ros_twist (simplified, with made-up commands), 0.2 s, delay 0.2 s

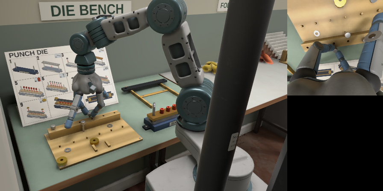R 482 274 57, 0 0 -100, 72 70 0, 11, tips 0 -15 157, 122 0 140, 0 15 157, -122 0 140. Base. Camera -296 411 514, 81 -37 -44, -40 -92 4

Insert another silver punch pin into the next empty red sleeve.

twist: {linear: {x: 0.003, y: -0.001, z: 0.079}, angular: {x: 0.00, y: 0.00, z: 0.00}}
gripper: {position: 0.000}
thumb: {thumb_x: 0.000, thumb_y: 0.000, thumb_z: 0.000}
index: {index_x: -0.023, index_y: 0.000, index_z: 0.015}
middle: {middle_x: 0.000, middle_y: 0.000, middle_z: 0.000}
ring: {ring_x: 0.023, ring_y: 0.000, ring_z: 0.019}
cmd_vel: {linear: {x: 0.000, y: 0.000}, angular: {z: 0.00}}
